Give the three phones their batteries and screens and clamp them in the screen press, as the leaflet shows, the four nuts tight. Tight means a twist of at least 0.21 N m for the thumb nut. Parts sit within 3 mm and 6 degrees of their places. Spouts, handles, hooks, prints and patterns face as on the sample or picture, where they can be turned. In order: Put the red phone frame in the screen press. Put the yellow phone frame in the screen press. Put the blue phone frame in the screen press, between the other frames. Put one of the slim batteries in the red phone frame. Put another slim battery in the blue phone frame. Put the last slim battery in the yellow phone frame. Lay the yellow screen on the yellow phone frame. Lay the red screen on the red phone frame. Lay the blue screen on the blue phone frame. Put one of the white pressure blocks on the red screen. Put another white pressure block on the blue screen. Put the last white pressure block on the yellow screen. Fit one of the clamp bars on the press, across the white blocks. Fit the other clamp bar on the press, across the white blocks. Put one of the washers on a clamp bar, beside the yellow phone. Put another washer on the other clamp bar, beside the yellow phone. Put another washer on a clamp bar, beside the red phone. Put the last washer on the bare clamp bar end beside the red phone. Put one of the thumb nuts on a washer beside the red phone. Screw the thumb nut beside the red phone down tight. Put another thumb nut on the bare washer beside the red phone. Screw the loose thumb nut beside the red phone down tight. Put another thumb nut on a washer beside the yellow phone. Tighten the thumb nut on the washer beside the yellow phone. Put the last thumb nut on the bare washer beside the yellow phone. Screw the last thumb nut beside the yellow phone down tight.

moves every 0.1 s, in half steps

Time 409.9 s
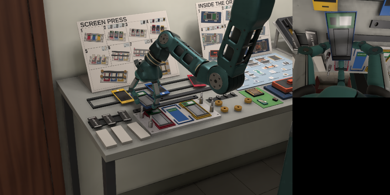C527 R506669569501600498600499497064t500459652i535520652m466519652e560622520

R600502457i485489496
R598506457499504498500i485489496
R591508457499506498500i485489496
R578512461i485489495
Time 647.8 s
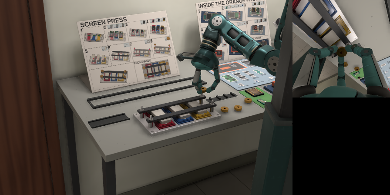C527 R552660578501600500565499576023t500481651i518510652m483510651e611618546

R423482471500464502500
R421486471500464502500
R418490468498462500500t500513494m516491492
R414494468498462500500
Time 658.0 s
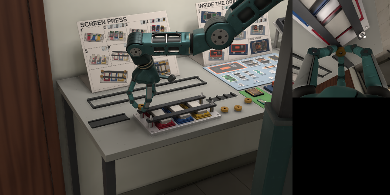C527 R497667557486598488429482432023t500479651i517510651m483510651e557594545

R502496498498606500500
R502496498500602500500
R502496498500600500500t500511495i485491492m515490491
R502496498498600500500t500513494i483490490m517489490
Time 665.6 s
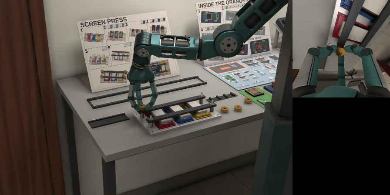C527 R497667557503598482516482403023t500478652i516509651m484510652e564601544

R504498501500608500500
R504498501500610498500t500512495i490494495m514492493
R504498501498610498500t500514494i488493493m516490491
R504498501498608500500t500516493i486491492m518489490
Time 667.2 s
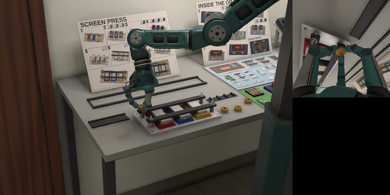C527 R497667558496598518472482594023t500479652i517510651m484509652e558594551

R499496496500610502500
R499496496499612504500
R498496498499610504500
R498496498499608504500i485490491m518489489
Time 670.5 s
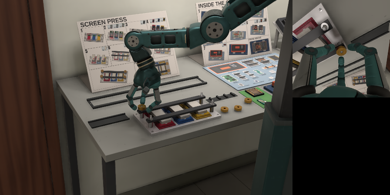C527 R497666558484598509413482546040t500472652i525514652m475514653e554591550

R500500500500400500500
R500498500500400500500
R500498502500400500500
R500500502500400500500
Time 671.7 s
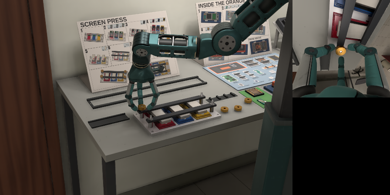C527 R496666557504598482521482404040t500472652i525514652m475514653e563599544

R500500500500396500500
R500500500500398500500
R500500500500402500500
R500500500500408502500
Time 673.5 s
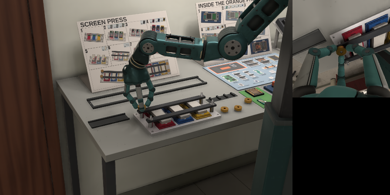C527 R496666557516598492588482457028t500478653i520512652m481511652e568603546

R504500501500582498500t500502499i499500500m501500500
R504500501500594498500t500508497i493496497m508495496
R502498502500600500500t500515494i486492493m515491492
R502500500500604500500t500518492i482490490m520488488
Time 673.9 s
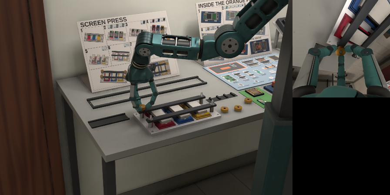C527 R497666557508598483544482412024t500478653i517510651m483510652e565601545

R502498500500606500500
R504498501500608500500i485492492m518489489
R504498501500610500500t500514494i488493494m516490491
R504498501500610498500t500516493i486492493m518489490
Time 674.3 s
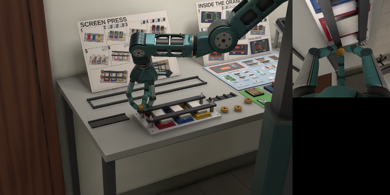C527 R497667557492598484460482410023t500479652i516509651m483510652e560597545

R504498499500608498500m517489490
R504498499500606500500m517489490
R504498499498604500500t500515493i487492492
R504498499498604500500
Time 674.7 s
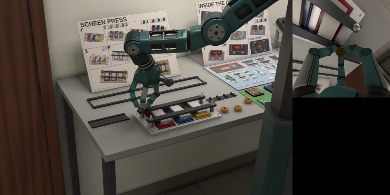C527 R497667557483598494409482463023t500479652i516509651m483510652e555592547

R505498497498602500500i487492493m516490491
R503498496500600500500
R503498496498600500500m517489490
R503498496498600502500
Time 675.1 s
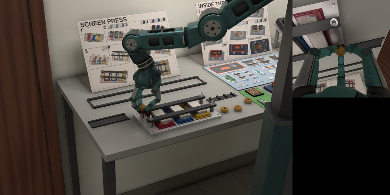C527 R497667557484598507408482534023t500479652i517510651m483510652e553589549

R503498496500602502500
R503498496500602502500
R501498496498604502500
R501498496498606502500
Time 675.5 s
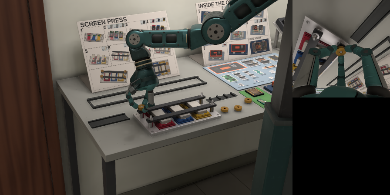C527 R497667558491598516447482583023t500479652i517510651m483510652e556592551

R501498496500608502500
R499498496500610502500m516489490
R499496496499610504500m516489490
R498496498499610504500m516489490
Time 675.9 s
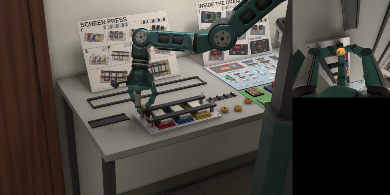C527 R497667558506598517530482594023t500479652i517510651m483510652e562598551

R498496498500610502500m516489490
R498498498502606502500m516489490
R498496498502602502500i487491492m516489490
R498496500501598504500i487491492m516489490
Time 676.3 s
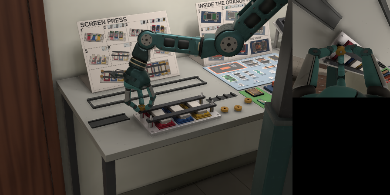C527 R497667558517598508586481548023t500479652i517510651m484510652e567602549

R498496500502592502500i487491492m516489490
R498496500502576502500i486491492m516489490
R498496500502556502500t500516493i486491492m517488490
R498496500502532502500t500517492i486491491m517488489
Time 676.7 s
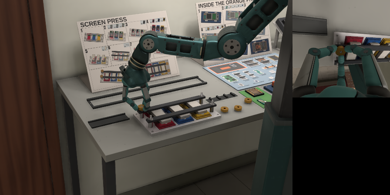C527 R497667557519598500598481501023t500479652i516509651m484510652e569603547

Ri486491491m517488489
Rt500514494i489492494m514490491
Rt500512495i492494496m511491493
Ri492494496m511491493
Ri491493495m512491493
R498496500500498502500t500506498i495496498m506495497
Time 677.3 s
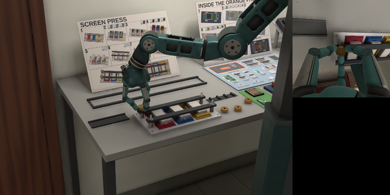C527 R497667557518598500598482499024t500479652i517510651m483510652e569604547

R498496498500496500500t500499500i499500500m501500500
R498498498500486502500i501500500m499500500
R500498498499472506500t500499500i501501500m499501500
R502500500499454510500t500498499i501501499m498501499
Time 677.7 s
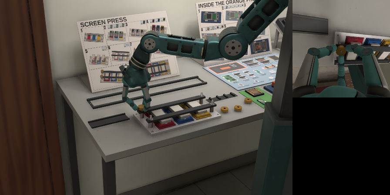C527 R497666557517599501598483506027t500477653i519511652m482510652e570604547

R502502500497436510500t500497500i501501499m498501500
R502504498497424510500t500495500i505503500m494503500
R502504500495418509500i506504500
R502502500495412505500i504503501m495503500
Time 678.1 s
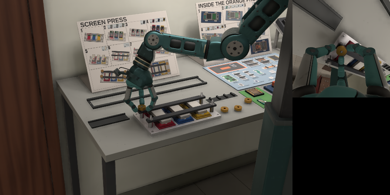C527 R497667557507600505581491557037t500472652i523513652m478513652e572605550

R500500502498408502500
R500500500500406500500
R500498500502404498500
R500498500506402499500
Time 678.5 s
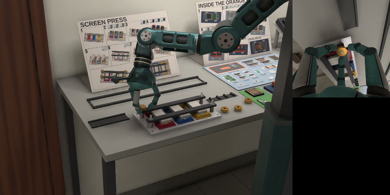C527 R497667557502600508527492596041t500472653i525514652m475514652e564599553

R500498498510402499500
R502498498512402502500
R502496498512402504500
R502496500508404503500
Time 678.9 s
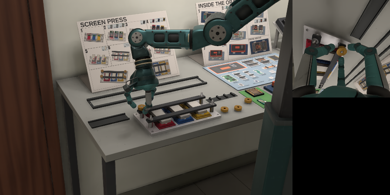C527 R497667557492599514458484589041t500472653i525514652m475514652e557593552

R500498500504406501500
R502500500502416500500
R500500500500430500500
R500500500500454500500
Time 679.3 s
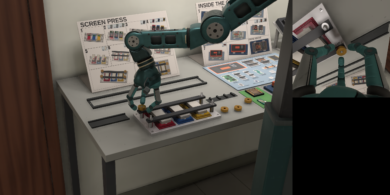C527 R497666557484598509414482549041t500472653i525514652m475514652e554591550

R500498500500478500500
hold
hold
hold
Rt500506500i496498500m504498500
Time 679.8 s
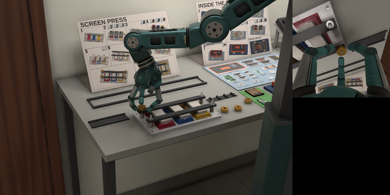C527 R497666557483598507410482540041t500472653i525514652m475514652e554590550

Rt500511500i491495500m509495500
Rt500508500i493496500m507496500
R500500500500504500500t500507497i490494496m509495496
R498500500500522500500t500516492i481489489m519489489
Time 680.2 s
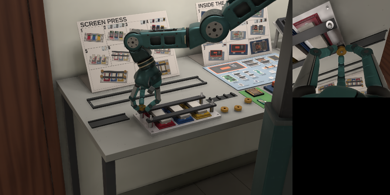C527 R497666557484598507411482541026t500479653i518511652m481511652e554590550

R498500500500546500500t500525485i470483478m530483478
R498500500500574500500t500526485i470482478m531482478
R498500500498594500500t500525485m531482478
R498500502494606497500i472484480m530482478
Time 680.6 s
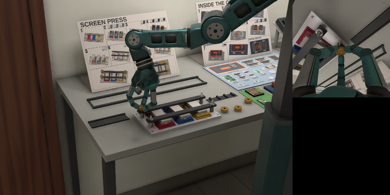C527 R496666557489598514440482578018t500482651i513508649m484509650e556592551

R499506504489612494500t500524486m528484480
R501508504484614496500i474485480
R503510505486612500500
R504510503490612503500
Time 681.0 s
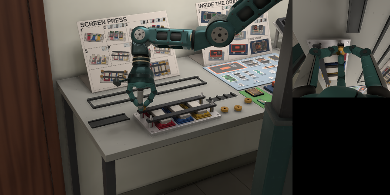C527 R496666557501599510515490598018t500482651i513508649m484509650e561597553

R504510501494610503500
R506512501498608502500
R504512499500604500500
R504512499500598500500
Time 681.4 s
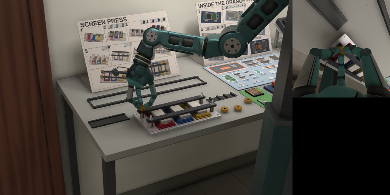C527 R496665558505600505574493567015t500486649i513508650m484509650e571605550

R505512497500590500500
R505512497500572500500
R503512496500552500500
R501514496500536498500
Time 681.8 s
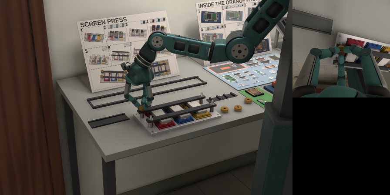C527 R496665558506600501598494516015t500486649i514508649m484509650e575607547

R500514498500526498500
R500514498500520498500
R502514498500514498500
hold
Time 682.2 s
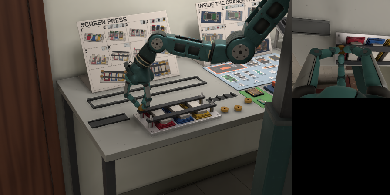C527 R496665557507600500600493500015t500486649i514508650m485509650e575607547

hold
R502514498500504500500t500519489
Rt500511494i481489487m520489487
Rt500497500i497498497m504498497
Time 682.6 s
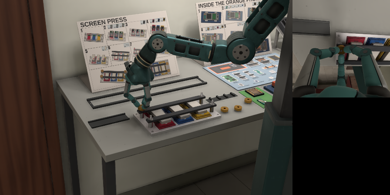C527 R496665558506600500600494499015t500486649i514508650m485509650e575608546

Rt500487503i509505502m492505502
Rt500484504i512507503m489506503
Rt500482505i513508504m487507504
Rt500491503i510506503m493504502
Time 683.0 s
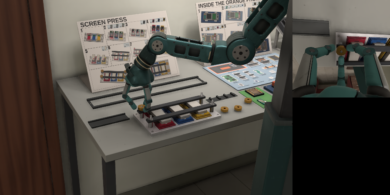C527 R496667557507600500600493498039t500471652i524514652m476514652e576608546

Rt500499500i503501500m498501500
R502500500t500502500i499499500
hold
Rt500502500
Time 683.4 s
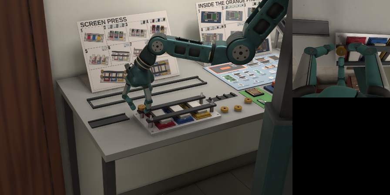C527 R497667557507600500600493498043t500470653i526515653m474515652e575608546

hold
hold
hold
hold
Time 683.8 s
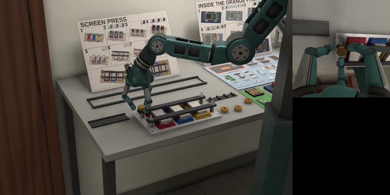C527 R496667557507600500600493498042t500471653i525515653m475515652e575608546

R502488500
R502474500500498500500
R500456500499490504500
R500446500499484506500
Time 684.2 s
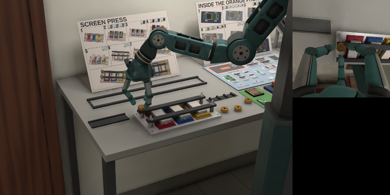C527 R497662557505600500600495501042t500472653i525515653m475515652e576608546

R502446500499482506500
R502452500499482506500
R502466500499486506500
R500482500499492504500
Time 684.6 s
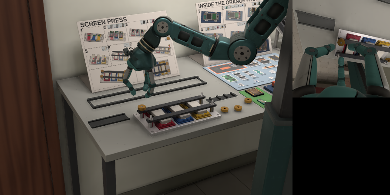C527 R497651557500600500599500514042t500472653i525515653m475515652e577609547

R500494500
hold
hold
hold
B494500492
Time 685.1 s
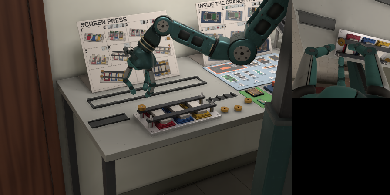C527 R497651557500600500599500514042t500472653i525515653m475515652e577609547

B483500478
R500498500 B470501463
R501498494502500500500 B460502452
B452502442
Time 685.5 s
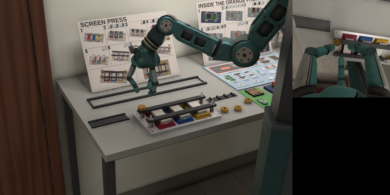C527 R501651560500600499600500504042t500472653i525515653m475515652e580609541

R500500494 B447503435
B444503429
B444503427
B447503431
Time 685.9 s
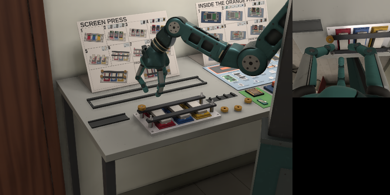C527 R508651559500600500599500486042t500472653i525515653m475515652e582609525

B453503438
B461502449
R501500502 B472501463
B483501479
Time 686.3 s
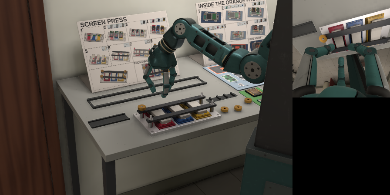C527 R514651557500600501595500468042t500472653i525515653m475515652e582609513

hold
R501502504
hold
R500500500
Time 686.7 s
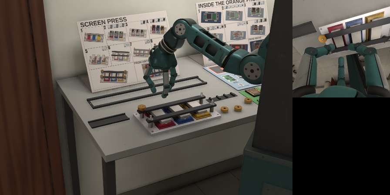C527 R515651557500600500595500468042t500472653i525515653m475515652e582609511

hold
hold
hold
hold
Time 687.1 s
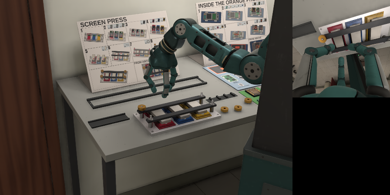C527 R515651557500600500594500467042t500472653i525515653m475515652e582609512

R515504505500498500500t500499500
R533508510
R560512515500496500500
R581514520500494500500
